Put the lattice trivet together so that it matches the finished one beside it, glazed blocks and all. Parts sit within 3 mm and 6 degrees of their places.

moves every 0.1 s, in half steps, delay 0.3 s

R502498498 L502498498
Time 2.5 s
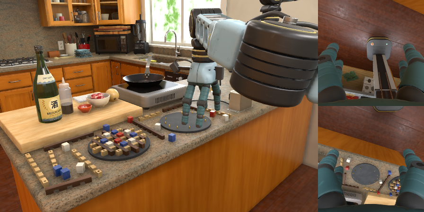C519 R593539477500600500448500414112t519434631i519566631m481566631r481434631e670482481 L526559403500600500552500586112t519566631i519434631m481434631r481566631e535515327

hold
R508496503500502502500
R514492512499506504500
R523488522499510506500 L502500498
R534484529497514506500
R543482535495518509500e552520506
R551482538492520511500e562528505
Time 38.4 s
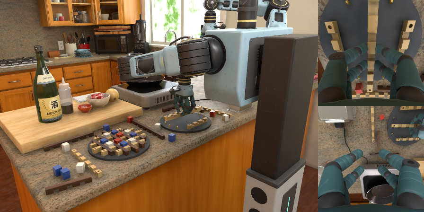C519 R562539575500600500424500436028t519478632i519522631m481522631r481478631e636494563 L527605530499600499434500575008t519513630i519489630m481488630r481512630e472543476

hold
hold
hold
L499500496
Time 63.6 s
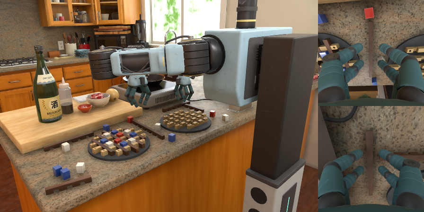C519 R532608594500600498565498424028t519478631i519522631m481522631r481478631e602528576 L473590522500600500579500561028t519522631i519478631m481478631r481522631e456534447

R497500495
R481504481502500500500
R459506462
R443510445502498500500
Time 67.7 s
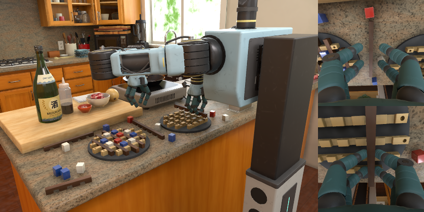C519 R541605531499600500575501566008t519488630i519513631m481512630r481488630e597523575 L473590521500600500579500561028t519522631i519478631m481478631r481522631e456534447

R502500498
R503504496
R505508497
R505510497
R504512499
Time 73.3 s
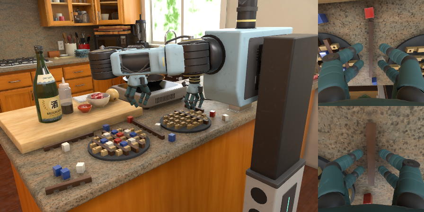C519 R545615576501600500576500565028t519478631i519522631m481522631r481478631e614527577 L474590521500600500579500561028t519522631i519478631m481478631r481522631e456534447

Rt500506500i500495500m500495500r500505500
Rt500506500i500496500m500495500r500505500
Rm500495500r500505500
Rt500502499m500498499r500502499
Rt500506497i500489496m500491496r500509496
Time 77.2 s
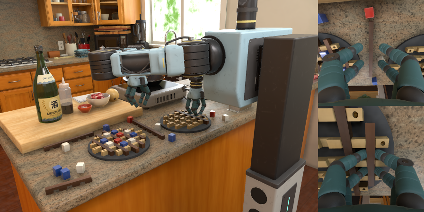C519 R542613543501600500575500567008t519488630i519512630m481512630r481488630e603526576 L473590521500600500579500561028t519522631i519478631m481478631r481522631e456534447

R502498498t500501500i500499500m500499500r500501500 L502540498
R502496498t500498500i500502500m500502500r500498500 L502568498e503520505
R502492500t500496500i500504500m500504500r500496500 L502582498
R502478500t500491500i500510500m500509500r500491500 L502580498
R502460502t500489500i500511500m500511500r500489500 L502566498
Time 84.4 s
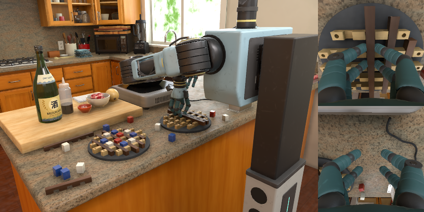C519 R538590597500600499575500567034t519475631i519525631m481525631r481475631e610520577 L522610537500600500576500565008t519511630i519487630m481488630r481512630e475546478

L501504496
hold
hold
hold
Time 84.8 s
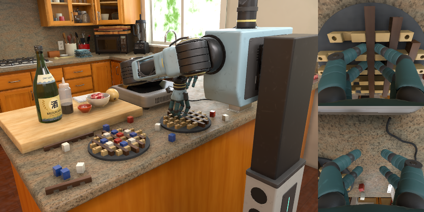C519 R538590597500600499575500567034t519475631i519525631m481525631r481475631e610520577 L521612538500600500576500565008t519511630i519487630m481488630r481512630e475547478

L500498498t500492497i500514494m500514494r500486494
L500496498t500498499i500503499m500503499r500497499
L500494498t500502500i500498500m500498500r500502500
L500492498t500503500i500497500m500497500r500503500
L498478498
L495460495
L478438487t500501500m500499500r500501500
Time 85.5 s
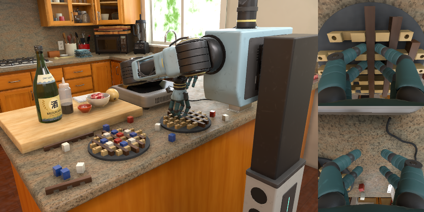C519 R538590597500600499575500567034t519475631i519525631m481525631r481475631e610520577 L522612538500600500576500565011t519513630i519486631m481487631r481514631e475547478

L453426475t500502500i500499500m500498500r500502500
L415434457
L383450442t500502501
L360466433t500502501i500499501m500499501
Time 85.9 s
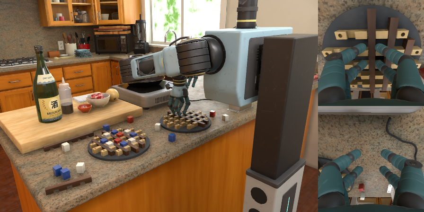C519 R538590597500600499575500567034t519475631i519525631m481525631r481475631e610520577 L520606537500600500576500565015t519515630i519484630m481485630r481516631e473544477

L353474428
L351478427
L353482428
L353490430e476480399
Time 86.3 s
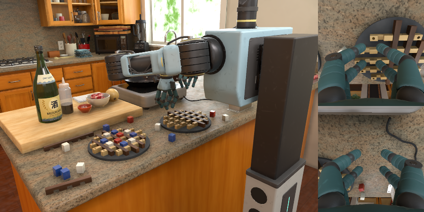C519 R538590597500600499575500567034t519475631i519525631m481525631r481475631e610520577 L503596529500600500576499565018t519517631i519483631m481483631r481517631e463539463

L353498428
L353506428
L353512428
L355520430
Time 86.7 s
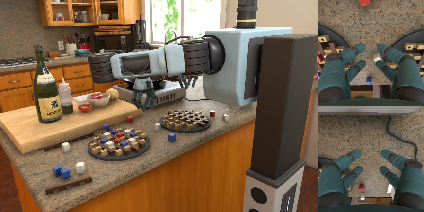C519 R538590597500600499575500567034t519475631i519525631m481525631r481475631e610520577 L477593517501600500576499565019t519518631i519482631m481482631r481517631e455536443

L355526430
L357532430
L359536431
L359538431
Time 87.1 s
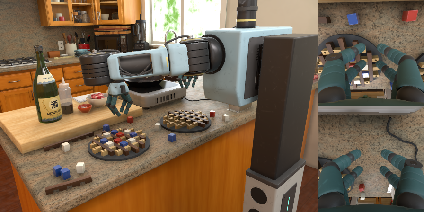C519 R537590596500600499575500567034t519475631i519525631m481525631r481475631e610519577 L451595506501600500576499565020t519518631i519482631m481482631r481517631e454534429

L364538433
L385542443
L415544457
L453532477
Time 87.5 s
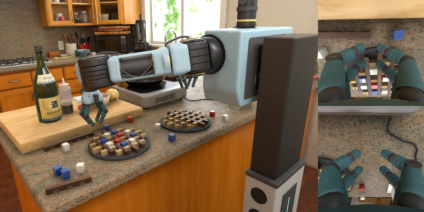C519 R537590596500600499575500567034t519475631i519525631m481525631r481475631e610519577 L426601494501600500576499565020t519518631i519482631m481482631r481517631e455536424

L481516491
L498504500
hold
hold
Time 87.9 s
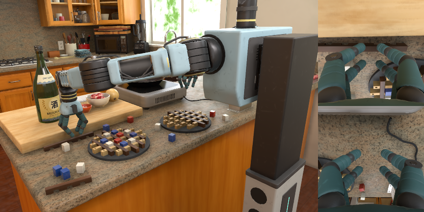C519 R537590596501600500575500567034t519475631i519525631m481525631r481475631e610519577 L409608486501600500576499565020t519518631i519482631m481482631r481517631e455538426

hold
hold
L504498501
hold
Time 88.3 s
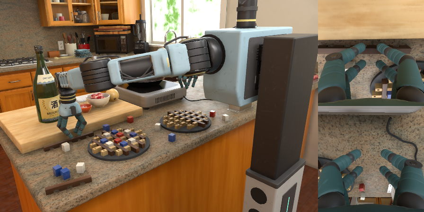C519 R537590596501600499575500567034t519475631i519525631m481525631r481475631e610519577 L408609486500600500576500565020t519518631i519482631m481482631r481517631e455538427

L504498501
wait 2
L504508501500498500500
L504518501500498502500
L504526501
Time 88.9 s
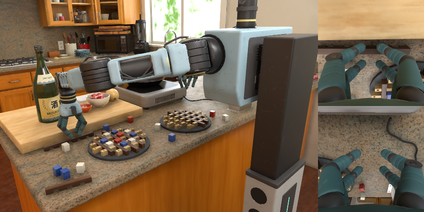C519 R537590596501600499575500567034t519475631i519525631m481525631r481475631e610519577 L408609486500600500576500565020t519518631i519482631m481482631r481517631e455538427

L502526498
L502522498
L502516498
L505510497
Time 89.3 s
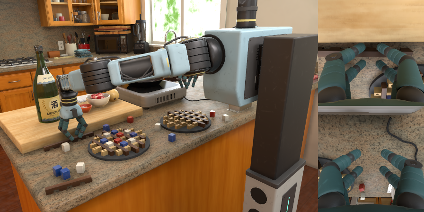C519 R537590596501600499575500567034t519475631i519525631m481525631r481475631e610519577 L408613486500600500575500566020t519518631i519482631m481482631r481517631e455539427

L507502493
L512498488
L516498484
L519498481
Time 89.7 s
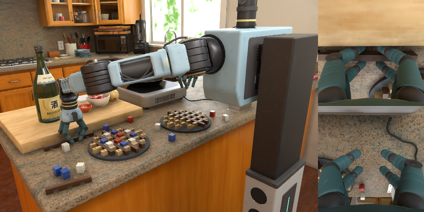C519 R537590596501600499575500567034t519475631i519525631m481525631r481475631e610519577 L408616486500600500575500566020t519518631i519482631m481482631r481517631e455541428

L519498481
L519498481
L517498482
hold
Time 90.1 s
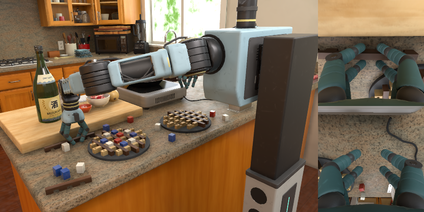C519 R537590596501600499575500567034t519475631i519525631m481525631r481475631e610519577 L411615483499600500575501566019t519518631i519482631m481482631r481517631e456540424

hold
hold
hold
L502488500
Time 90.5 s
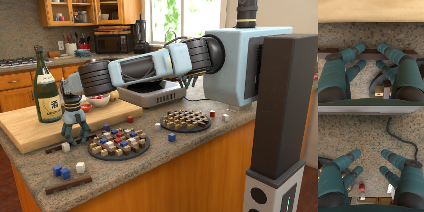C519 R537590596501600499575500567034t519475631i519525631m481525631r481475631e610519577 L413615481499600500575501566019t519518631i519482631m481482631r481517631e456539420

L502474500500502500500
L504452503500514500500e499480496
L508438503500532500500
L511448506500554500500
L511468508500572500500
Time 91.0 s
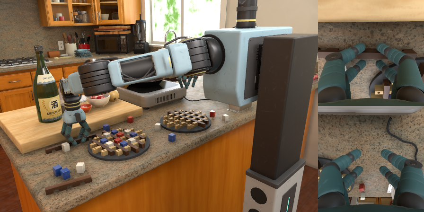C519 R537590596501600499575500567034t519475631i519525631m481525631r481475631e610519577 L413614481500600500576500565019t519518631i519482631m481482631r481517631e456539420

L513488510500582498500
L513496510498586498500
L513498510498588500500
L513498510500588500500
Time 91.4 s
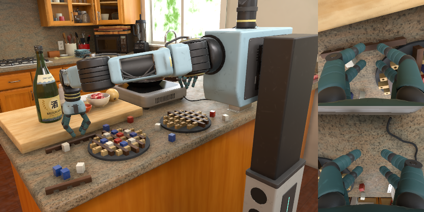C519 R537590596501600499575500567034t519475631i519525631m481525631r481475631e610520577 L414605482499600500591501542019t519518631i519482631m481482631r481517631e456536418

L515498510500588500500
L515500510500586500500
L513500510500586500500
L513502510500584500500
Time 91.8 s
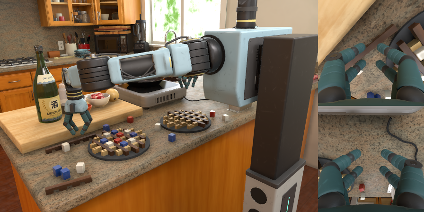C519 R537590597501600499575500567034t519475631i519525631m481525631r481475631e610520577 L416605484500600500600500491019t519518631i519482631m481482631r481517631e456536419

L511510508500572498500
L509520505500554498500
L506518503500532500500
hold
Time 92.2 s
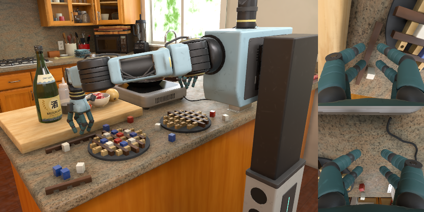C519 R537590596501600499575500567034t519475631i519525631m481525631r481475631e610520577 L418605486500600500582500443019t519518631i519482631m481482631r481517631e456536420

hold
hold
hold
hold
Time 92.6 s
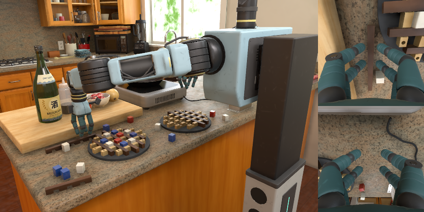C519 R537590596501600499575500567034t519475631i519525631m481525631r481475631e610520577 L419608487500600500565500424019t519518631i519482631m481482631r481517631e456537421

L493508491
L486516486
L486522484502500500500
L492522489
L497522493e499502508
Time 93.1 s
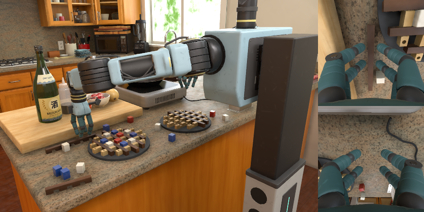C519 R537590597501600499575500567034t519475631i519525631m481525631r481475631e610520577 L418609486500600500565500424019t519518631i519482631m481482631r481517631e456537421

L500520498
L502514498
hold
hold
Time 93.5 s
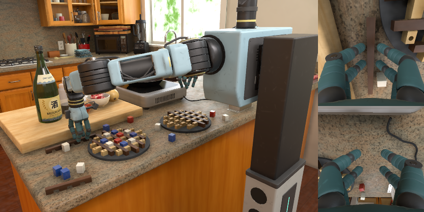C519 R537590596501600500575500567034t519475631i519525631m481525631r481475631e610520577 L416613484500600500565500424019t519518631i519482631m481482631r481517631e456538421

hold
hold
hold
Lt500495500i500506500m500506500r500496501
hold
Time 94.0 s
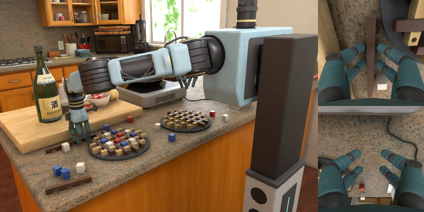C519 R537590596501600499575500567034t519475631i519525631m481525631r481475631e610520577 L416615484500600501565500424019t519518631i519482631m481482631r481517631e456538421

Lt500495500
Lt500498499i500503499m500504499r500497499
Lt500494497i500510496m500510496r500491496
Lt500491496i500516493m500515493r500485493
L502492500i500515493r500487494
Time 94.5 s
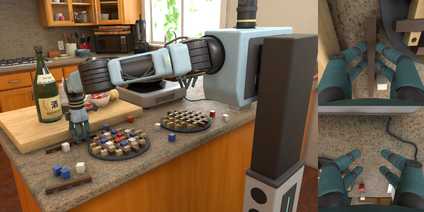C519 R537590596501600499575500567034t519475631i519525631m481525631r481475631e610520577 L416615484500600500565500424012t519514631i519486632m481487632r481515632e456538421

L502482500t500490496i500516492m500516492r500485493
L502456500t500489496i500517492m500517492r500484493
L502422498t500489495i500518491m500518491r500483492
L517392507500494500500t500488495r500482491
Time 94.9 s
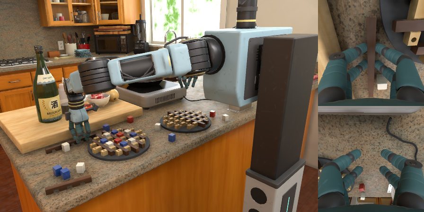C519 R537590596501600499575500567034t519475631i519525631m481525631r481475631e610520577 L416614484500600500565500424009t519513630i519488631m481488631r481513631e456538421

L540376518500482500500
L574388535498466500500i500519491m500519491
L608418550498452498500r500481491
L630456562498440498500i500519490m500519490
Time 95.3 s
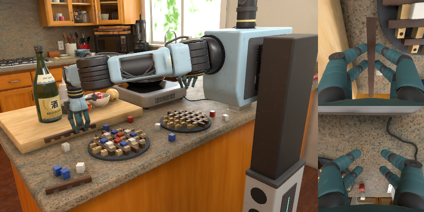C519 R537590596501600499575500567034t519475631i519525631m481525631r481475631e610520577 L417601485500600501566501425008t519513630i519488631m481488631r481513630e456535419

L642488567500436498500e493494531
L645508570500434498500e493504547
L648520568500432498500e493512560
L648526568500432498500e494514568
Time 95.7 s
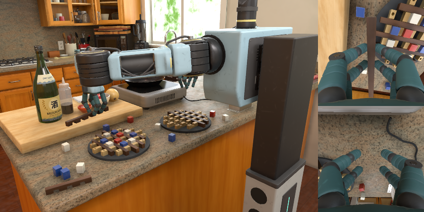C519 R537590596501600499575500567034t519475631i519525631m481525631r481475631e610520577 L435588493500600500585500447008t519513630i519488631m481488631r481513630e455532419

L648530566500432498500
L648530568500434498500
L648530568500434498500
L648530568500434500500
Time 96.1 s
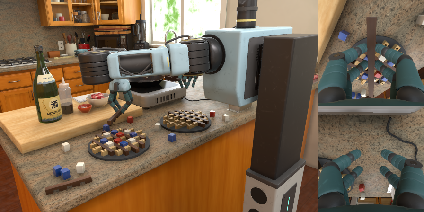C519 R537590596501600499575500567034t519475631i519525631m481525631r481475631e610519577 L460591505499600500599501485008t519513630i519488630m481488631r481513630e454533427

L646530566502434500500
L646530566502434500500
L646528566502434498500
L631532558502440498500
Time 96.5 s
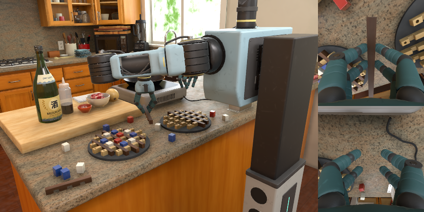C519 R537590597501600499575500567034t519475631i519525631m481525631r481475631e610520577 L485597517499600499597501525008t519513630i519488630m481488631r481513630e456536444

L604536546502452498500
L571534529502468498500
L536522513
hold
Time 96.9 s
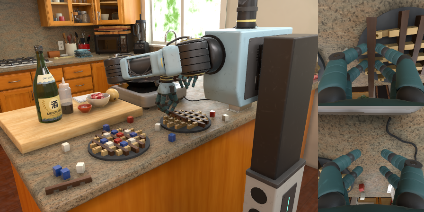C519 R538590597501600499575500567034t519475631i519525631m481525631r481475631e610520577 L508602528499600499581501559008t519513630i519488630m481488631r481513630e464542464

hold
hold
L500498498500500500500
hold
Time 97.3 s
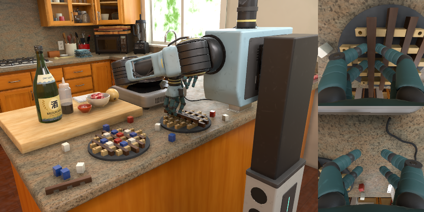C519 R538590597500600499575500567034t519475631i519525631m481525631r481475631e610520577 L515606531500600500574500567008t519513630i519488630m481488631r481513630e469545471

hold
L498500498
L497504495
L495510495
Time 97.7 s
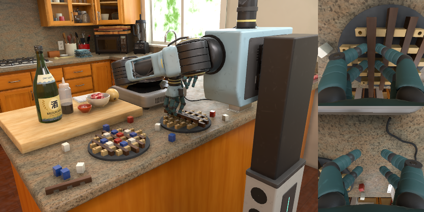C519 R538590597500600499575500567034t519475631i519525631m481525631r481475631e610520577 L515606531500600500574500567008t519513630i519488630m481488631r481513630e469545471

L497512495
L498512498
L500512498
L501514496
